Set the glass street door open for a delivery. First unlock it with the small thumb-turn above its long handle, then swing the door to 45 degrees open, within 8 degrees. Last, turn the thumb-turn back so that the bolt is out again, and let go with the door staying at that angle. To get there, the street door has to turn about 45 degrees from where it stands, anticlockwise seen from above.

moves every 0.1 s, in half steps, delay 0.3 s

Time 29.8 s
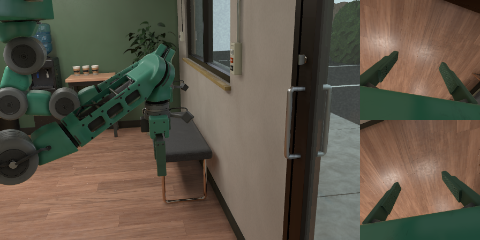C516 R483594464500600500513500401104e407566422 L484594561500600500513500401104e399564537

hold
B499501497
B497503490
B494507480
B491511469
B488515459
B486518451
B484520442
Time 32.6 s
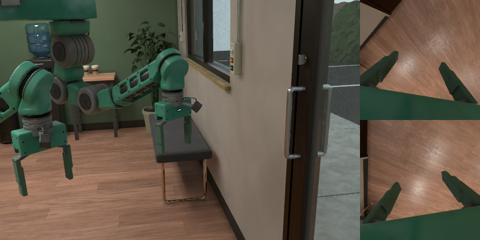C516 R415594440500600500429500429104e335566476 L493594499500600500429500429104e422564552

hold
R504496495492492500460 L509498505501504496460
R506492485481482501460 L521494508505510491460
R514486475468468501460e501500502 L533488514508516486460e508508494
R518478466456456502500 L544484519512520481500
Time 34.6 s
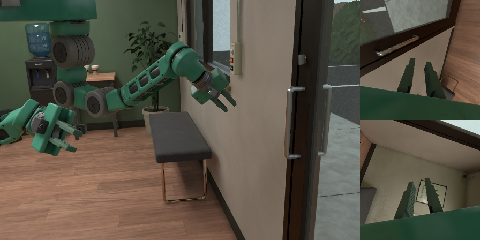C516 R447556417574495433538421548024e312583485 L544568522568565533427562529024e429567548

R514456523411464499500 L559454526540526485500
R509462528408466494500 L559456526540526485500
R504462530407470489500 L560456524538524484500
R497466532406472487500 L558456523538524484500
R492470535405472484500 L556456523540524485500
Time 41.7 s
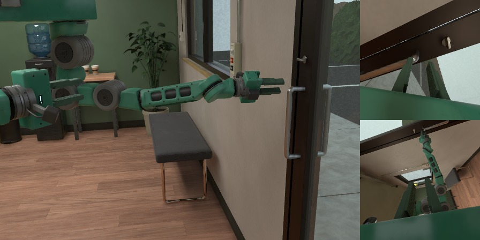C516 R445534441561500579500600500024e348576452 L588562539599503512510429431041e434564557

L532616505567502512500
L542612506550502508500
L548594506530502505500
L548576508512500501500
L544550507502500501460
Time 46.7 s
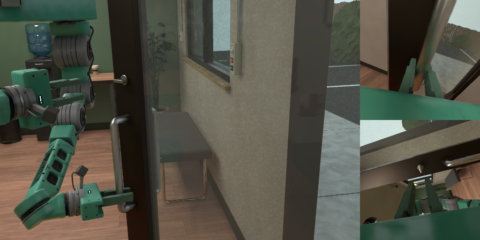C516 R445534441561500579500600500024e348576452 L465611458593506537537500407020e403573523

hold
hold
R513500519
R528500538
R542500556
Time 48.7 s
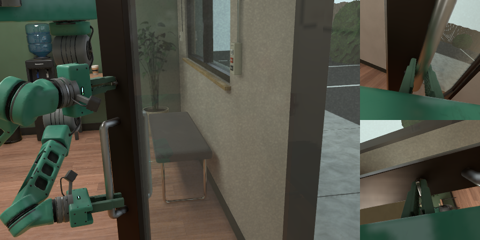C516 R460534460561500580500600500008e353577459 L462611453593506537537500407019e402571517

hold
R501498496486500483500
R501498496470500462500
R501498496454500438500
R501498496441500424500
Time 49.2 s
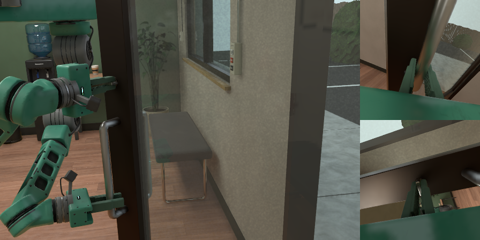C516 R460534460560500580505600496008e353577459 L462611453593506537537500407019e402571516

R501498496437500417500
R501498496437500417500
R501498496436500414500
R501498496437502417500
R501498496448502430500
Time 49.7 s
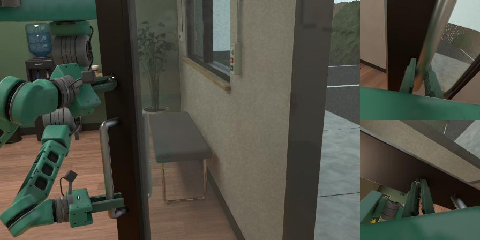C516 R460534460561500580563561452008e354579458 L462611453593506537537500407019e402571516

R501498496463500449500
R501498496479500473500
R501498496493502489500
hold
hold
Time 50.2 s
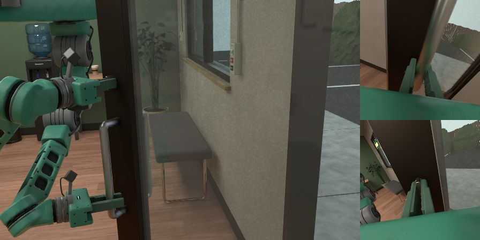C516 R460534460561500579579500439008e354580458 L462611453593506537537500407019e402571516

R500500500500500500500
hold
hold
hold
R500500500500500500512 L501498496500504500513
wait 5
R500500500500500500518 L498504501500502500518
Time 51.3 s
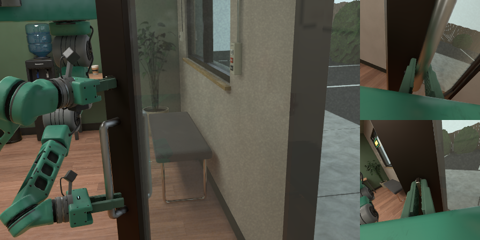C516 R460534460561500579579500439015e354580458 L462610452593505536536500407025e402571517

R495496490499500498500 L488502497500504500500
R488492478497502497500e499496496 L478500491500508500500e489518516
R474486461e494494486 L457500483500514500500e482520520
R462484451 L439502480500518500500e475514520
R461484449 L434498476500518500500e474506517
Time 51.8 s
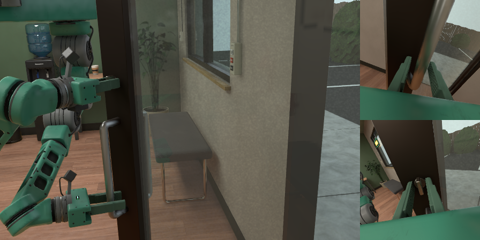C516 R459534459561500579579498439037e354580457 L460611452594506534534500406049e401573519

R464484452 L440500478500518500500
R473488463 L455500483500514500500
R482492476 L470500489500510500500
R491494489 L485498494
R497498497 L496500499
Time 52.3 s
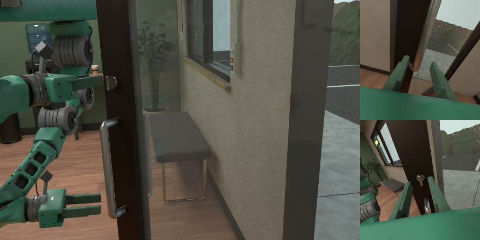C516 R450530446562501579579497438038e352578451 L445611446598506518518500402051e395575523

L500500500
hold
hold
hold
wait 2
R501500502
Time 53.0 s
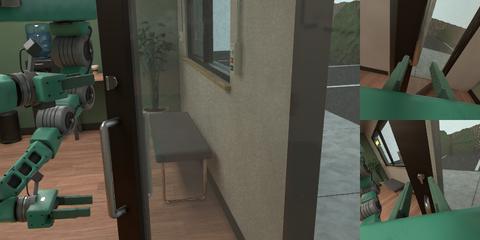C516 R448529444561501579579498439038e351578451 L442611445599506515515500401051e394575524

hold
R500500500
hold
hold
hold
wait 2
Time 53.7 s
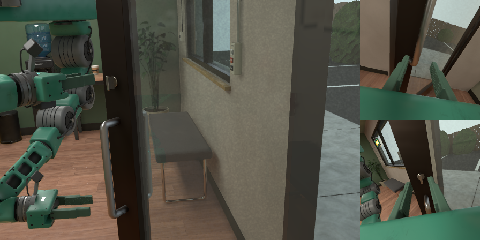C516 R448529444561501579579498439038e351578451 L442611445599506515515500401051e394575523

hold
hold
hold
hold
hold
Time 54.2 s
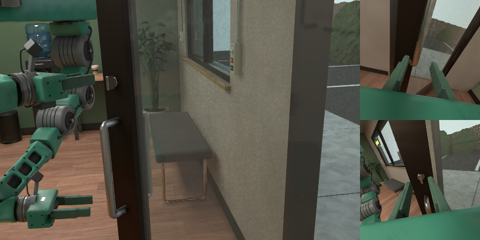C516 R448529444561501579579498439038e351578451 L442611445599506515515500401051e394575524

done
